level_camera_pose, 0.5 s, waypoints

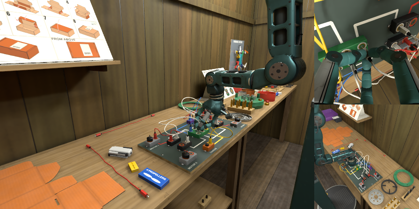R 192 332 768, -52 85 -3, -85 -52 -8, 5, tips 0 -9 149, 11 6 150, -10 6 150. Base. Camera 396, -1 27 96, 100 3 0
R548583442448585497415448492005t500500500i500500500m500500500 B500500500

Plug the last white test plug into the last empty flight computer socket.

R548585442448585497415448492031t500525482i466480469m535480467
